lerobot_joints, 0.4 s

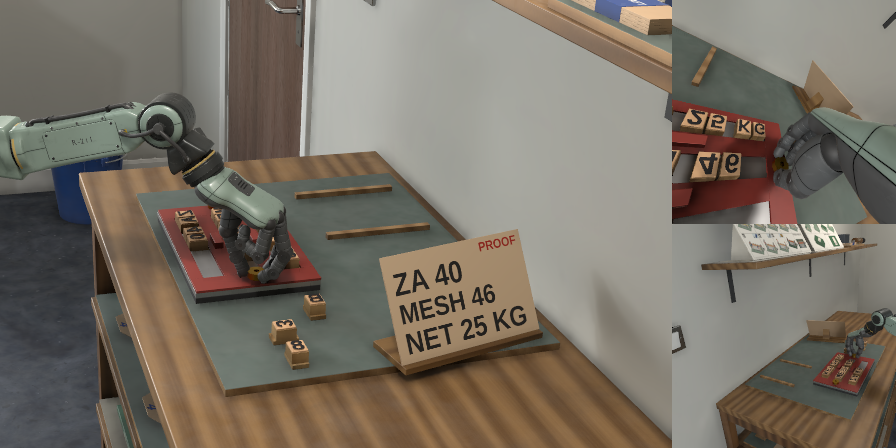R joints 37 -4 110 -3 -67 6, 467 -280 56, 3 -2 -100, 74 -68 3, 15, tips 16 40 148, 32 74 149, 7 74 149, -14 52 67. Torso joints 777. Base. Camera -223 -1646 819, 47 78 -41, 87 -50 5
{"j1.pos": 37.0, "j2.pos": -4.2, "j3.pos": 110.3, "j4.pos": -3.4, "j5.pos": -67.5, "j6.pos": 5.9, "grip.pos": 13, "thumb_x.pos": 16.4, "thumb_y.pos": 39.7, "thumb_z.pos": 147.7, "index_x.pos": 32.0, "index_y.pos": 73.6, "index_z.pos": 149.4, "middle_x.pos": 6.8, "middle_y.pos": 73.9, "middle_z.pos": 149.2, "ring_x.pos": -13.6, "ring_y.pos": 52.1, "ring_z.pos": 67.0, "t1.pos": 776.9, "forward.pos": 0.0, "left.pos": 0.0, "turn_left.pos": 0.0}

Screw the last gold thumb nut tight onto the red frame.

{"j1.pos": 33.0, "j2.pos": -3.9, "j3.pos": 110.0, "j4.pos": -13.5, "j5.pos": -69.8, "j6.pos": 21.4, "grip.pos": 0, "thumb_x.pos": 28.4, "thumb_y.pos": 69.7, "thumb_z.pos": 135.7, "index_x.pos": 28.0, "index_y.pos": 57.5, "index_z.pos": 143.4, "middle_x.pos": 7.3, "middle_y.pos": 60.6, "middle_z.pos": 143.3, "ring_x.pos": -13.6, "ring_y.pos": 52.2, "ring_z.pos": 67.0, "t1.pos": 777.0, "forward.pos": 0.0, "left.pos": 0.0, "turn_left.pos": 0.0}
